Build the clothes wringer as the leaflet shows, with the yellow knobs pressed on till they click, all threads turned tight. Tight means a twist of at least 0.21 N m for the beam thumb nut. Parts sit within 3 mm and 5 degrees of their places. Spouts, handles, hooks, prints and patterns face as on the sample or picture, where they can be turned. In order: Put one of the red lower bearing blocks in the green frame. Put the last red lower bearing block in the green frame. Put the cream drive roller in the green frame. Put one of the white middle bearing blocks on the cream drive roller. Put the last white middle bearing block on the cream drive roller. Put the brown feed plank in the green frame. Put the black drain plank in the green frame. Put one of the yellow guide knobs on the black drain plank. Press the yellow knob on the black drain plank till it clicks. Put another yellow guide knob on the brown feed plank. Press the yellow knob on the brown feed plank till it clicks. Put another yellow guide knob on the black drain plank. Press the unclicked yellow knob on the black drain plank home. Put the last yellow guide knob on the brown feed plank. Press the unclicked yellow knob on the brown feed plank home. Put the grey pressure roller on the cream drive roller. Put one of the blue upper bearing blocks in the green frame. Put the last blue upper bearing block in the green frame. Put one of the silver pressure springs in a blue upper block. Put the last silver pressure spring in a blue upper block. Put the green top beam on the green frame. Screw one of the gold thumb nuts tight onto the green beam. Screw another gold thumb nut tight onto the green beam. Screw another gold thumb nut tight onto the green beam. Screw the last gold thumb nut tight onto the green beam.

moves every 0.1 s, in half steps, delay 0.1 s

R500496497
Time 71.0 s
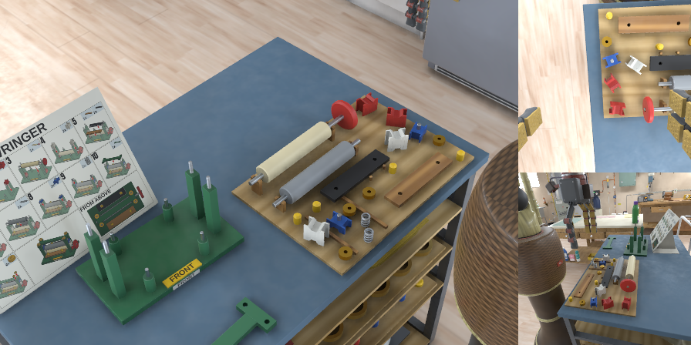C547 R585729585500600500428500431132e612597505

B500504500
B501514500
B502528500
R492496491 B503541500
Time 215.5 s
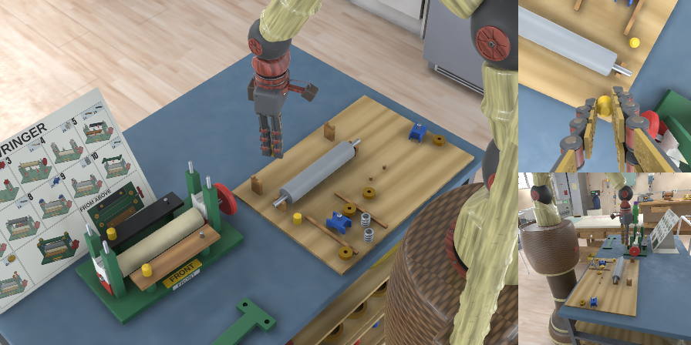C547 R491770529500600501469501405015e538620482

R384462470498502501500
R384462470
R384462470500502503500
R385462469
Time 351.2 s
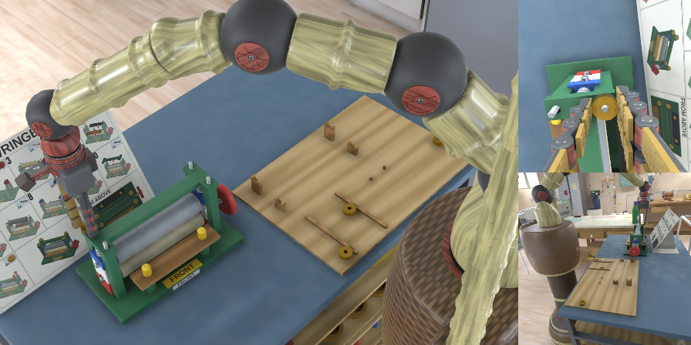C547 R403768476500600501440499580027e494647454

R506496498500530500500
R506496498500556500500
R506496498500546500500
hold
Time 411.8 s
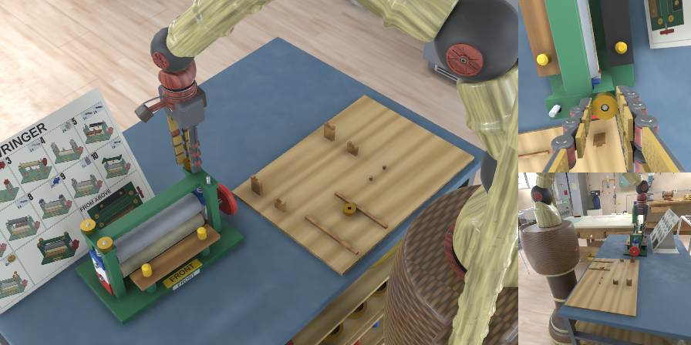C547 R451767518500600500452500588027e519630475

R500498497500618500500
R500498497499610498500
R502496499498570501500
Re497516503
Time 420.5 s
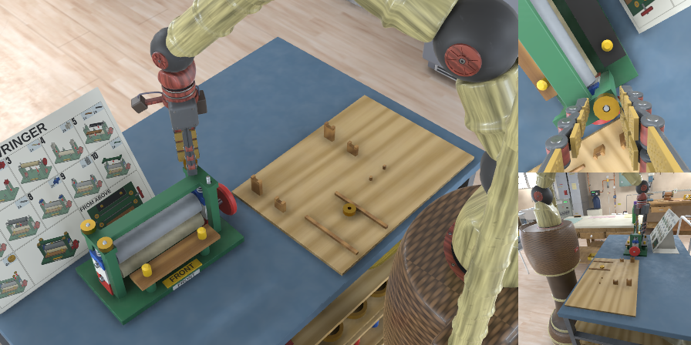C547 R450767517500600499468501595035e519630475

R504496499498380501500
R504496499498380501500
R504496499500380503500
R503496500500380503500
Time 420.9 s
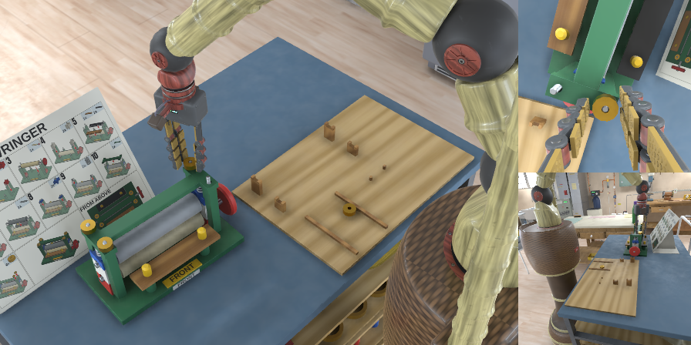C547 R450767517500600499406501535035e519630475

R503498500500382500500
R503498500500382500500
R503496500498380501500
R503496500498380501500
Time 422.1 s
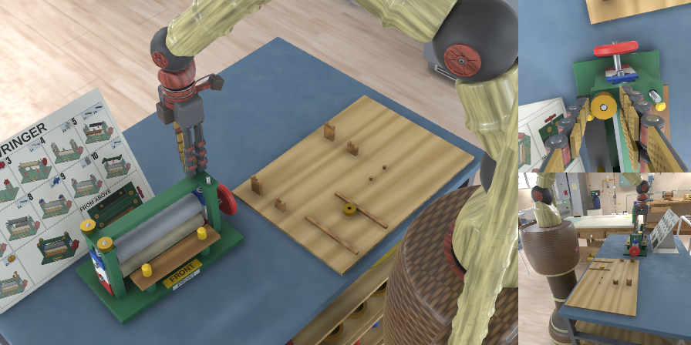C547 R450767517500600499574499432035e519630475

R503496497498380501500
R503496500498382501500
R503498500500382503500
R503496500501380502500
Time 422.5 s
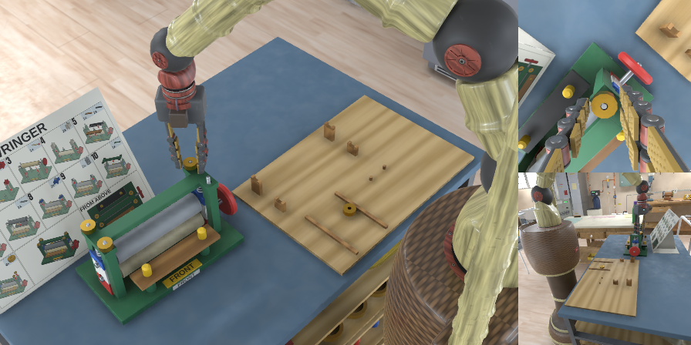C547 R450767517500600499599500513035e519630475

R503496500500388500500
R503496500500428500500
hold
R504496499
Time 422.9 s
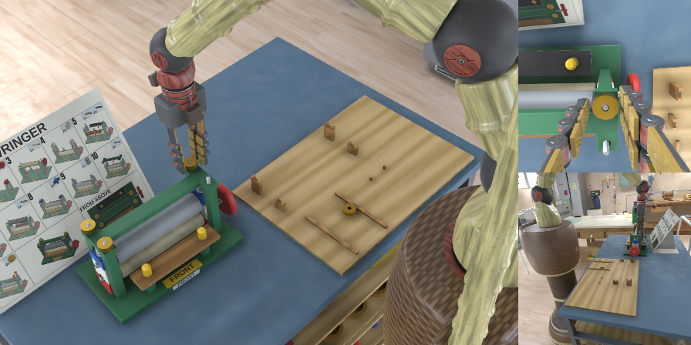C547 R450767517500600500572500570035e519630475

hold
R504496499498500501484
hold
R503496500500504500500
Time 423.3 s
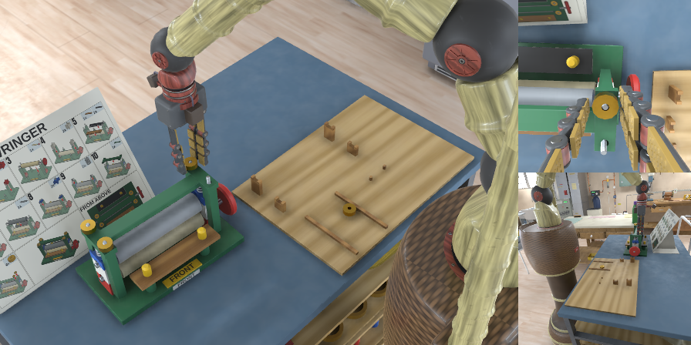C547 R450767517500600499571501571035e519630475

R503496500500512500500
R502496499500526500500
R502496499500564500500
R503496497502598499500
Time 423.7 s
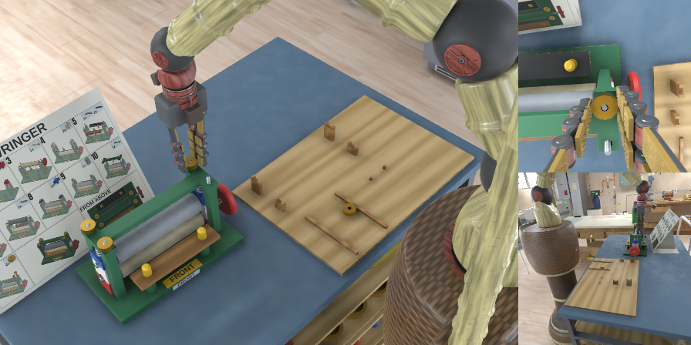C547 R450767517500600499581500559028e519630475

R503496497502616499500
R503496497500620500500
R504496499500620500500
R504496499499620498500
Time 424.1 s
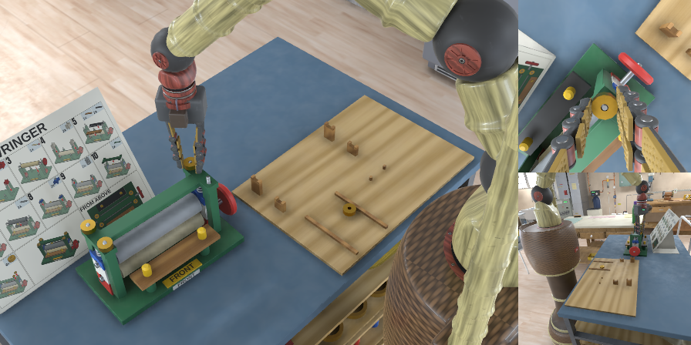C547 R450767517500600500595500469027e519629475

R504496499499620498500
R504496499499620498500
R504496499499620498500
R506496498499620498500
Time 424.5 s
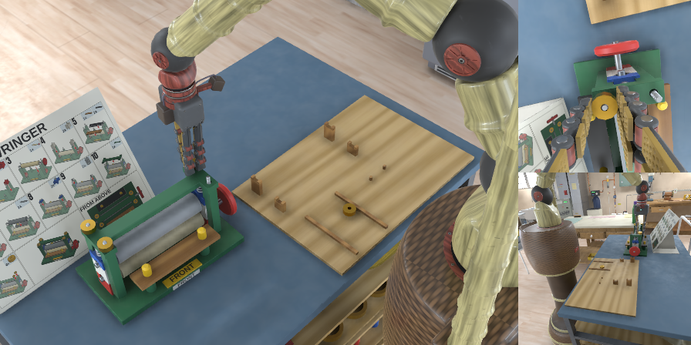C547 R450767517499600500546500411027e519629475

R506496498499620498500
R505496496499620498500
R505496496499620498500
R505496496499620498500
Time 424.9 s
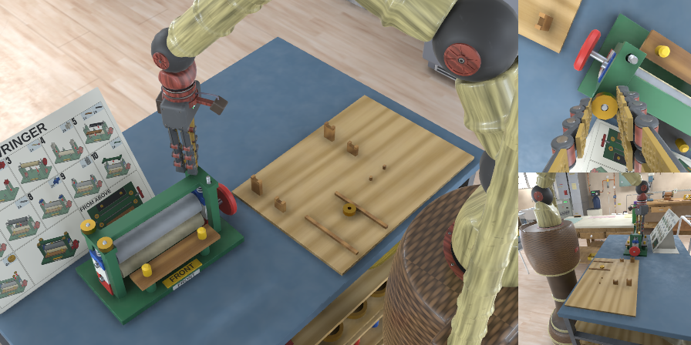C547 R450767518499600500451500413027e519629475

R505496496499620498500
R505496496499620498500
R505496496499620498500
R505496496499620498500
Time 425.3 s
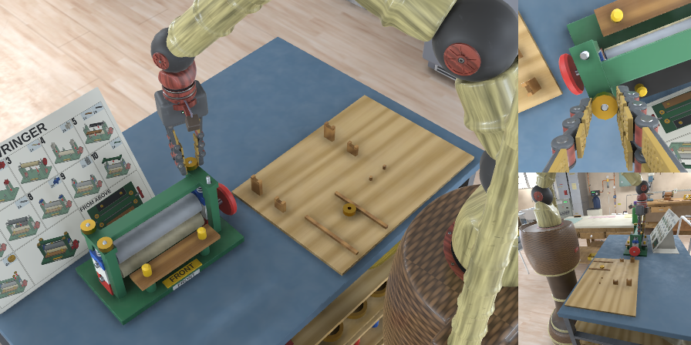C547 R450767518500600500402500483027e519629475

R503496495499620498500
R503496495499620498500
R503496495499620498500
R502496496499620498500
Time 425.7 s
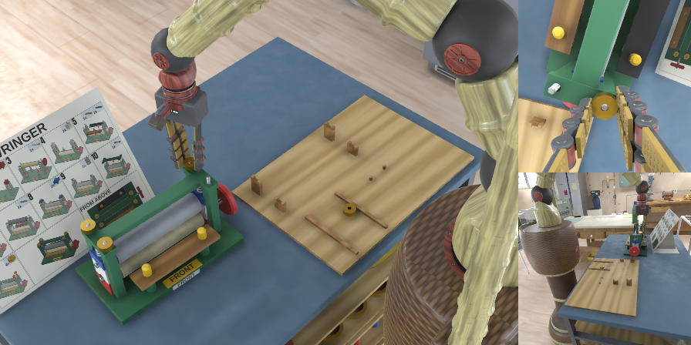C547 R450767518500600500417500556027e519629475

R502496496499620498500
R502496496500620500500
R502496496498620501500
R502496496498612501500
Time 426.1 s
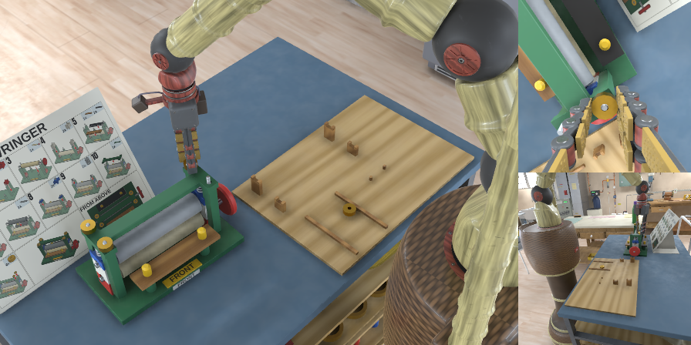C547 R451767517500600500502500600027e519629475

R502496496500570500500
R502496499500526500500
hold
hold
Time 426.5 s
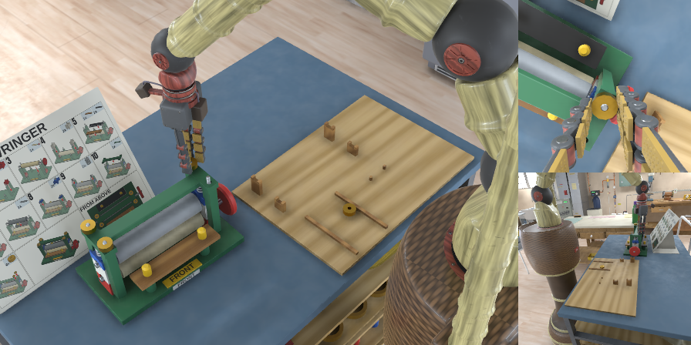C547 R451767517500600500533500594027e519629475

R502496499498498501510
R502496499498496501508
R502496499500488500500
R502496499500472500500
R502496499498436501500
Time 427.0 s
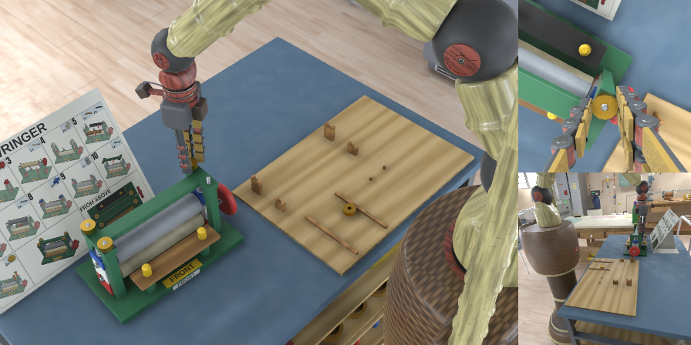C547 R450767517500600500530500596029e519630475

R503496500498402501500
R504496502498384501500
R504496499498380501500
R504496499500380503500
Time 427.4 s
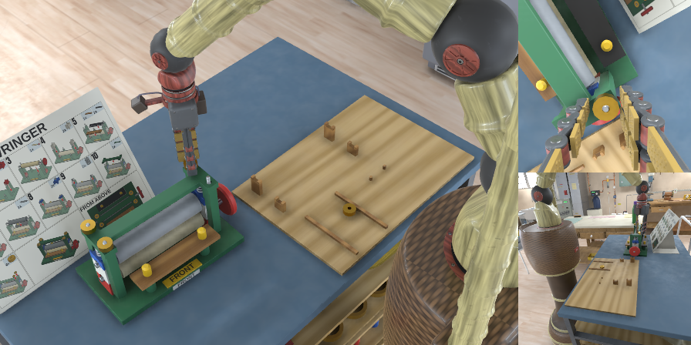C547 R450767517500600499468501595035e519630475

R503496500501380502500
R503496500500380500500
R503496500500380500500
R503496500498382501500
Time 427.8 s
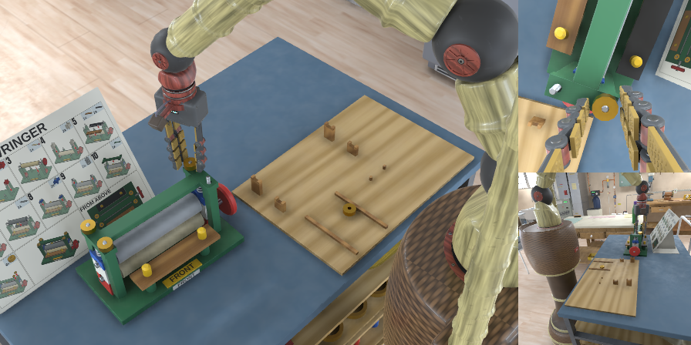C547 R450767517500600500406500535035e519630475

R504496499498382501500
R504496499500380503500
R503496500500380503500
R503496500500380500500
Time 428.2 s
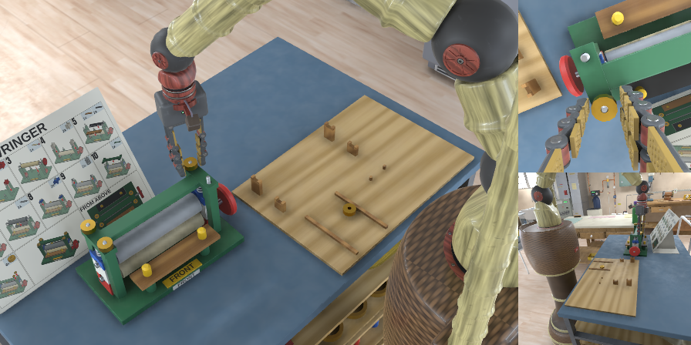C547 R450767517500600499413499450035e519630475

R503498500500380500500
R503498500501380502500
R503496500500380503500
R504494499498380501500
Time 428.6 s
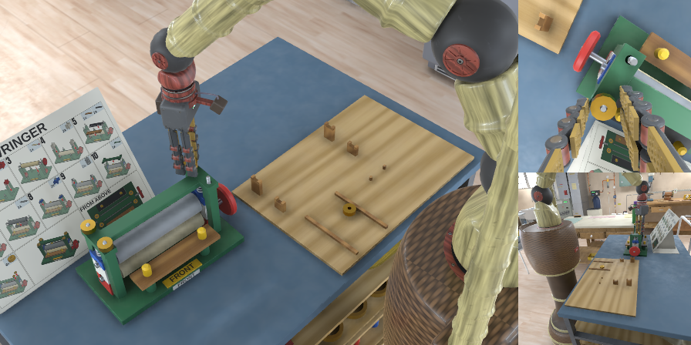C547 R450768517500600500495500400035e519630475

R504496499500382500500
R503498500501382502500
R502498499500380503500
R503496500498380501500
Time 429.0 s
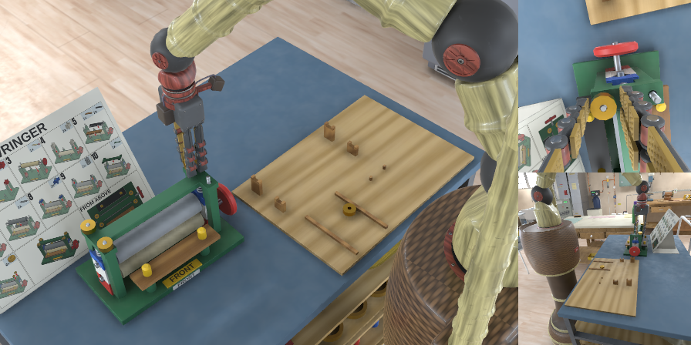C547 R450767517500600499565500424035e519630475

R504496499500380500500
R503496500501380502500
R504496499500380503500
R504496499498382501500
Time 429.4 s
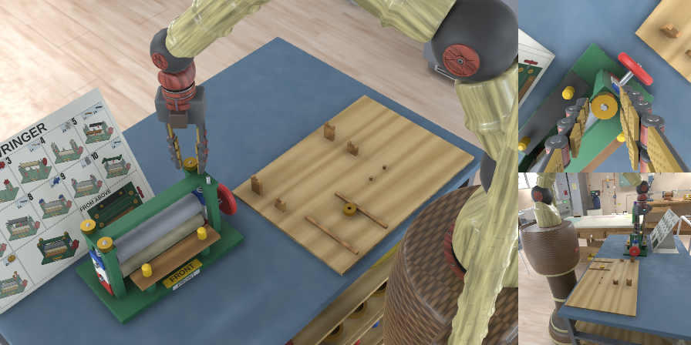C547 R450768517500600500600500503035e519630475

R503496500500390500500
R503496500501428502500
hold
Re498522501
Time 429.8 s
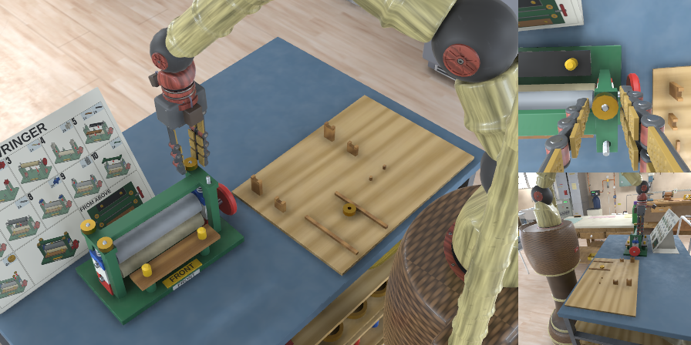C547 R450767517500600500572500569035e519630475

hold
hold
R503498500500502500483
R502498499500504500500
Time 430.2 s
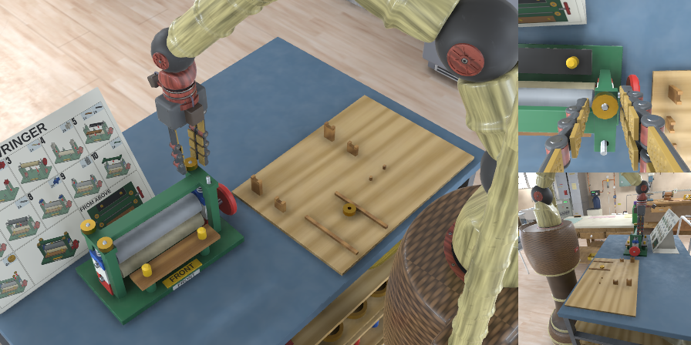C547 R450767517500600500571500570035e519630475

R502496499500510500500
R504496499500526500500
R504496499500562500500
R503496497500598500500
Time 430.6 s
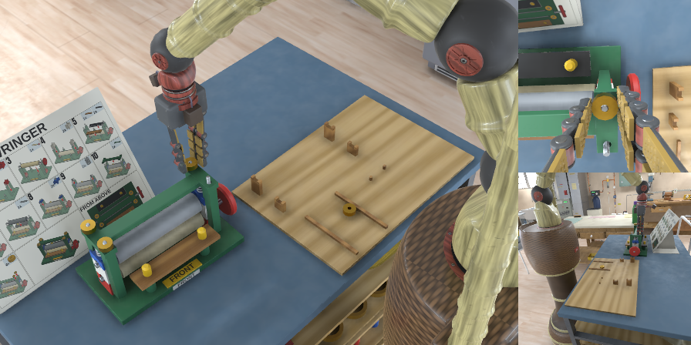C547 R450767517500600500578500563028e519630475

R503496497500616500500
R503496497499620498500
R503496497499622498500
R503496497500622500500
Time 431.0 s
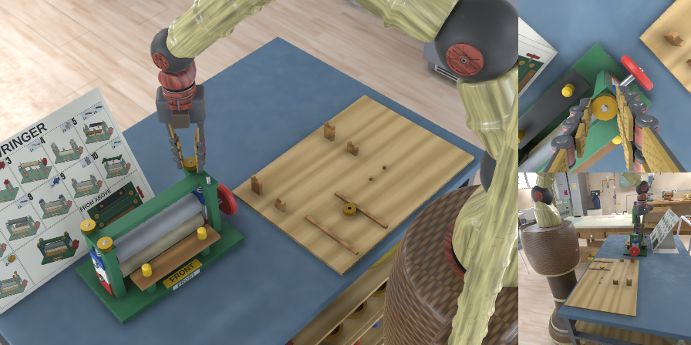C547 R450767518500600500598500479027e519630475

R503496497500620500500
R503496497499620498500
R503496497499620498500
R503496497499620498500
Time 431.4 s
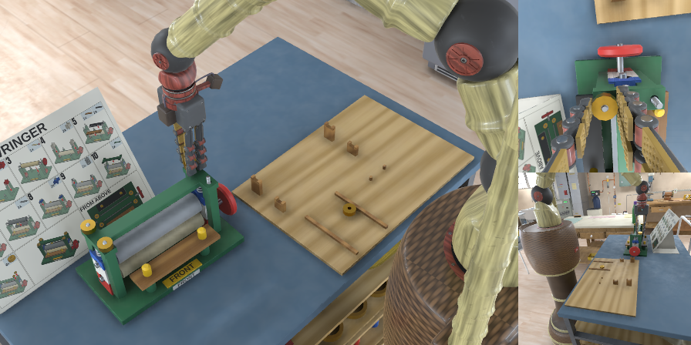C547 R450768518500600500555500417027e519630475

R503496497499620498500
R503496497499620498500
R503496497500620500500
R503496497500622500500
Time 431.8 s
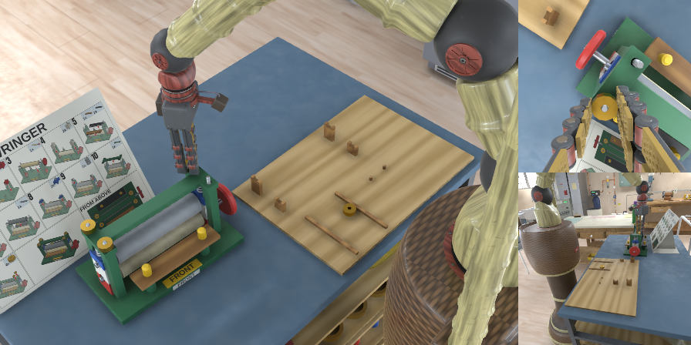C547 R450768518500600500461500408027e519630475

R503496497500622500500
R503496497500620500500
R503496497500620500500
R503496497500620500500
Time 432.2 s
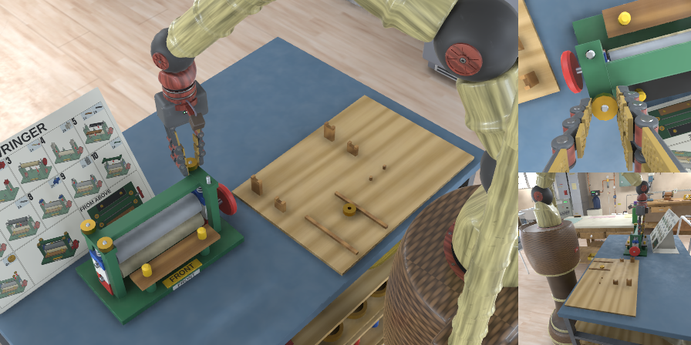C547 R450768517500600500408500462027e519630475

R503496497499620498500
R503496497499620498500
R503496497499620498500
R503496497500620497500
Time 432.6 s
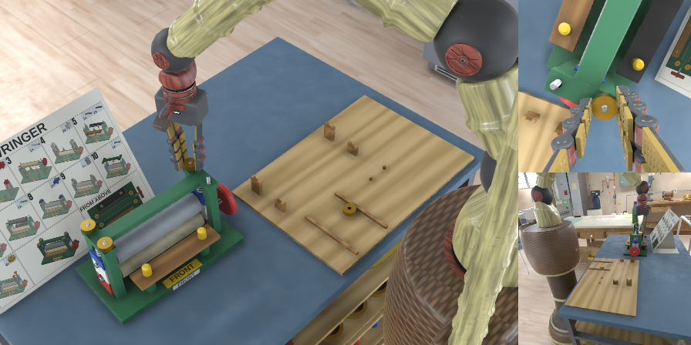C547 R450768517500600499411500547027e519630475

R503496497500622497500
R503496497499622498500
R503496497500620500500
R503496497500612500500
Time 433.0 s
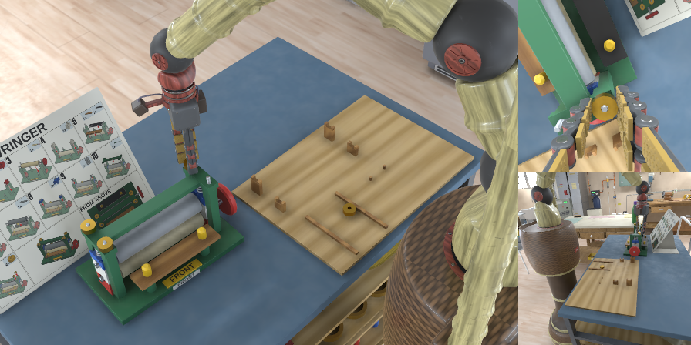C547 R450768517500600500491500600027e519630475

R503496497500572500500
hold
R503496497500504500500
hold
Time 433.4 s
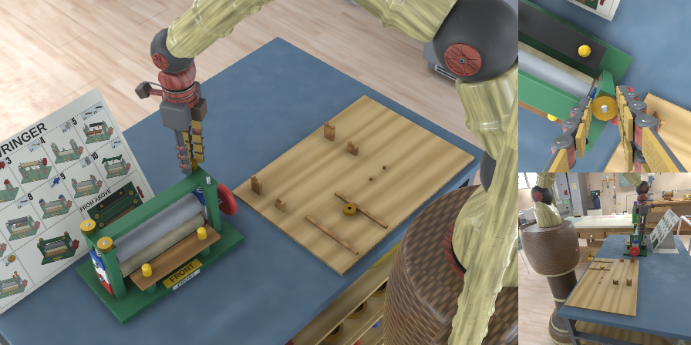C547 R450768517500600500533500594027e519630475

R503496497500500500510
R503496497500500500508
R503496497500496500500
R503496497500488500500
R504496499500474500500
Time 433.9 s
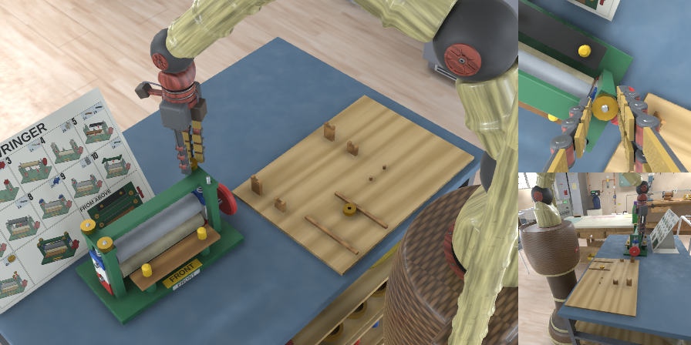C547 R450768517500600500532500595031e519630475

R504496502498440501500
R504496502498406501500
R503496500498388501500
R504496499501384502500
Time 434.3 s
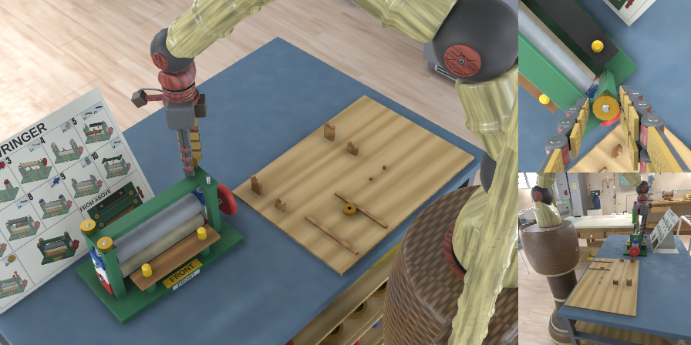C547 R450768517500600499491501600035e519630475

R504496499501386502500
R504496499498386501500
R503496500498386501500
R503496500500386500500
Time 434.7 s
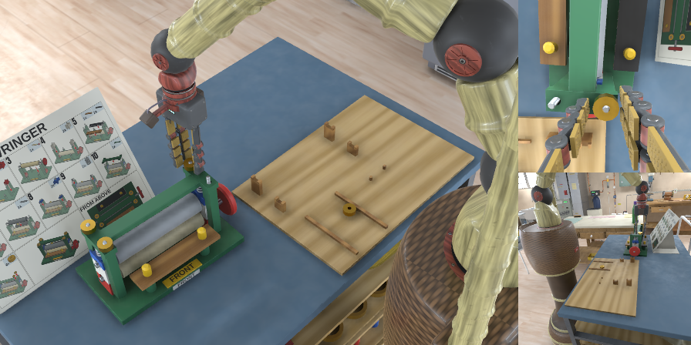C547 R450768517500600499420500559035e519630475

R503496500500384500500
R502496499498384501500
R504496499500386503500
R504496499500386503500
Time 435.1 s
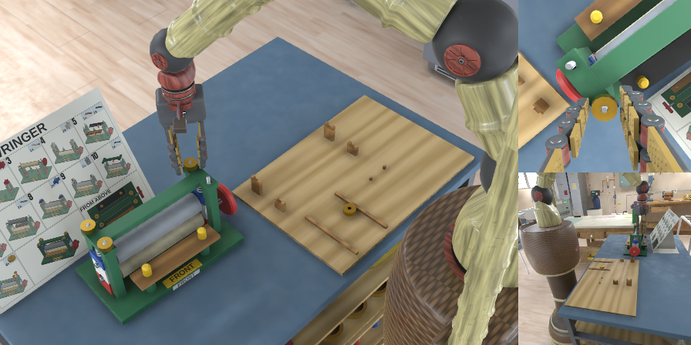C547 R450768517500600499402500479035e519630475

R504496499500386500500
R503496500500386500500
R501498502500386500500
R503496500500386503500
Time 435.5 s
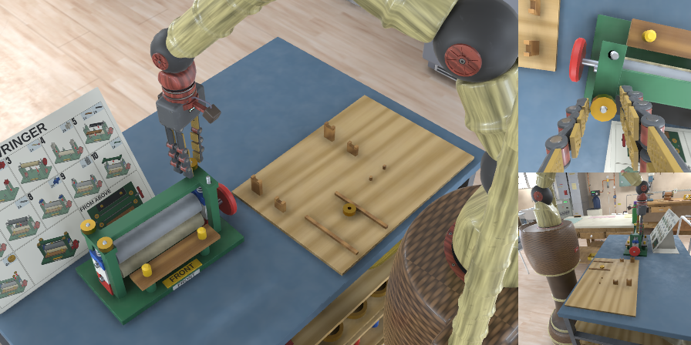C547 R450768517500600499451500413035e519630475

R504496499500384503500
R504496499500384500500
R503496500500386500500
R503496500498394501500
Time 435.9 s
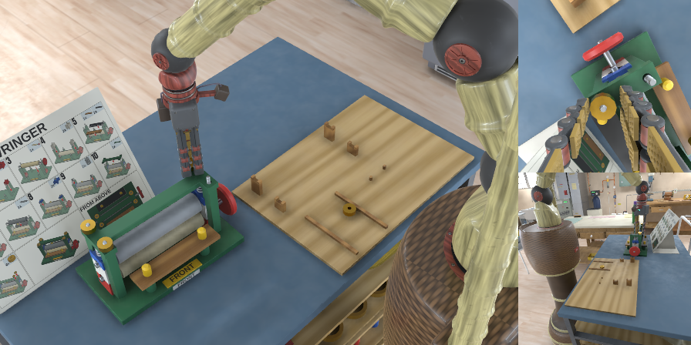C547 R451768517500600499533499405035e519630475

R503496500498432501500
R504496499501474502500
Re497518500
hold
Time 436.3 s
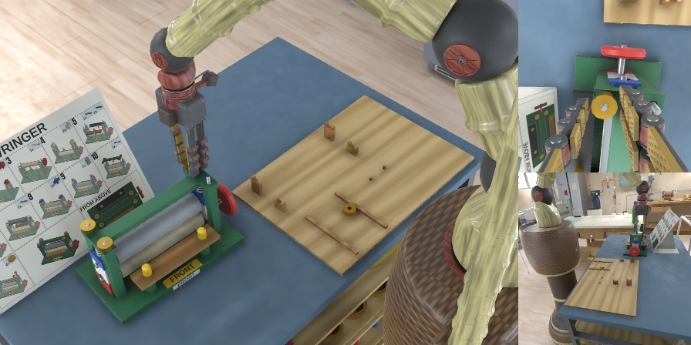C547 R450768517500600499575500434035e519630475

R503496500
R503498500500500500483
R501498502500502500500
R503496500500504500500
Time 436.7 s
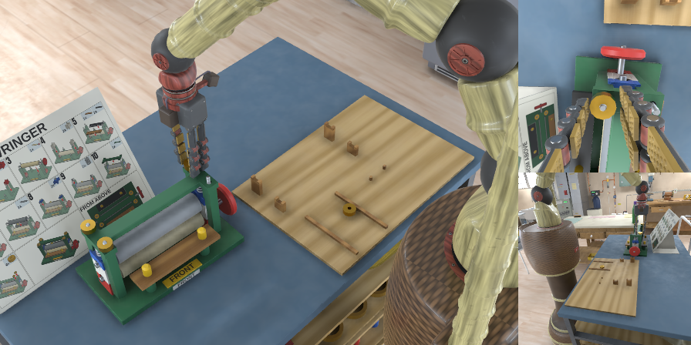C547 R450768517500600500575500434035e519630475

R504496499500512500500
R504496499500526500500
R506496498500564500500
R506496498500600500500
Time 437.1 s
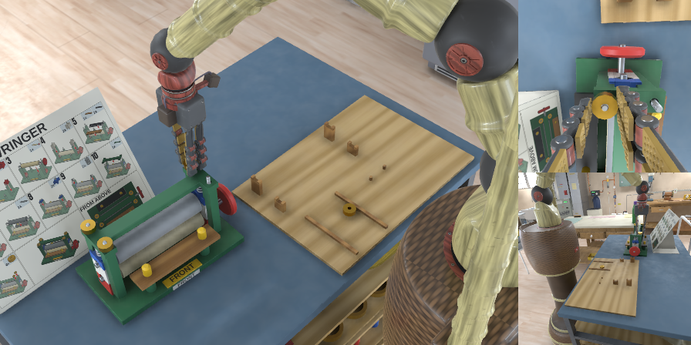C547 R450768517500600500568500427028e519630475

R506496498499618498500
R506496498499622498500
R505496496499622498500
R505496496499622498500
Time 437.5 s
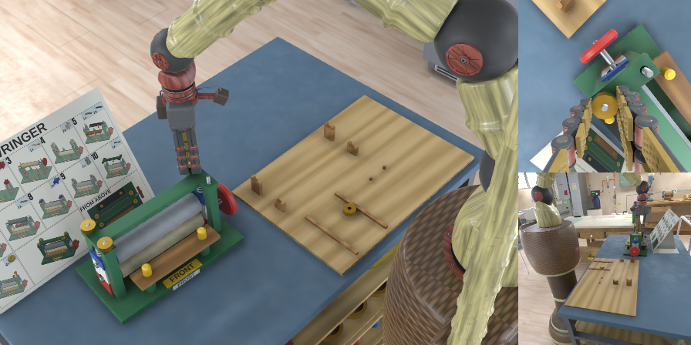C547 R450768518500600500495500400027e519630475

R505496496499622498500
R505496496499624498500
R505496496499624498500
R505496496499622498500
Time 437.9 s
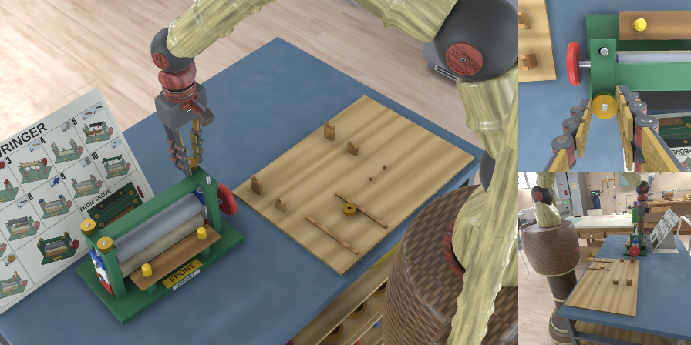C547 R450768518500600500419500441027e519630475

R503496495499622498500
R503496495499622498500
R503496495499624498500
R502496496500624500500
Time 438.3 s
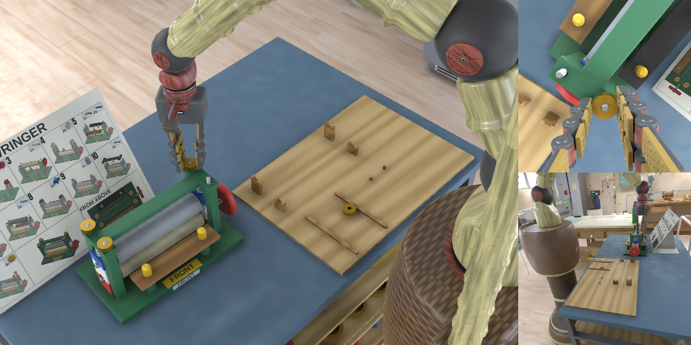C547 R450768518500600499403500525028e519630475

R503498497500624500500
R506498501500616500500
R507498499499576498500
R506498498499532498500
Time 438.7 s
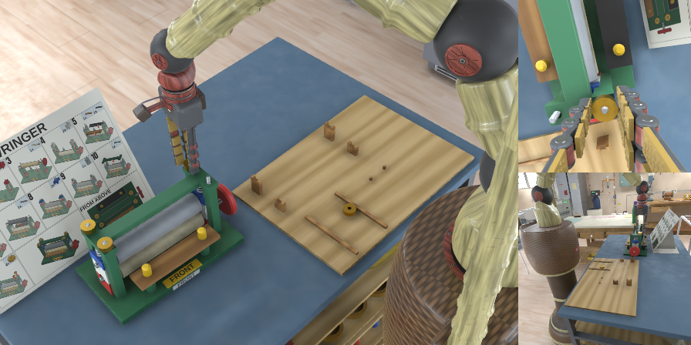C547 R450768517500600500456500590029e519630475

hold
hold
R503496497500520500500
R503496497500536500500
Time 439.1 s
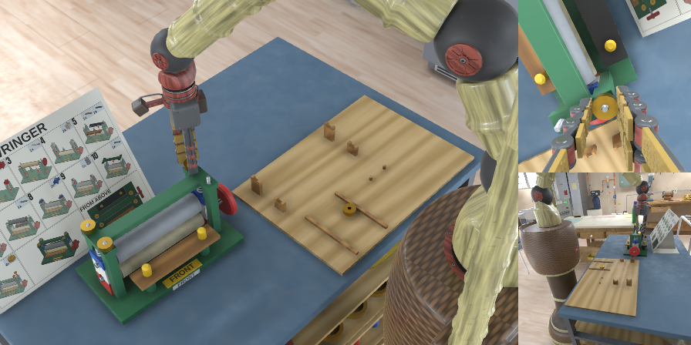C547 R450768517500600499468501595027e519630475

R504496499500530500500
hold
hold
hold
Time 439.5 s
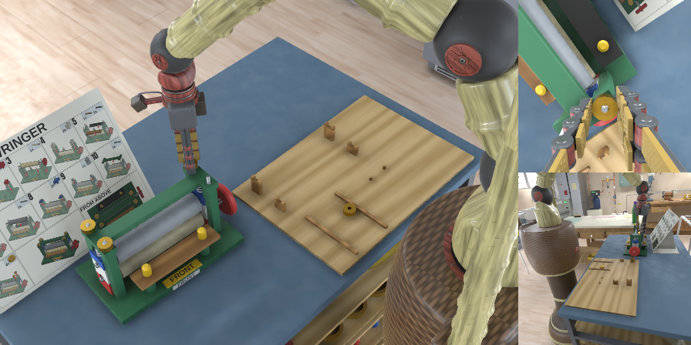C547 R450768517500600500485500599027e519630475

R506496498500502500510
R506496498500502500508
hold
hold
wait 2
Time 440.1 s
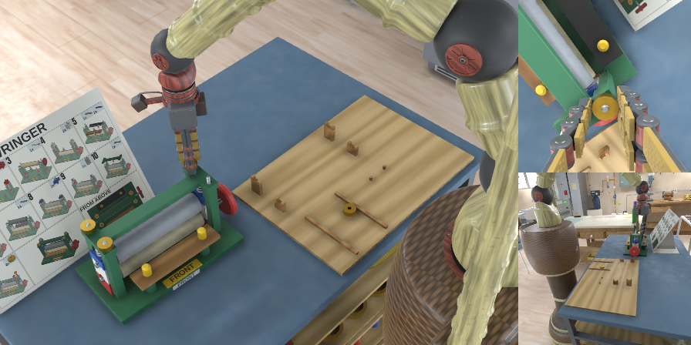C547 R450768517500600500486500599032e519630475

hold
hold
R501490502
R503472500
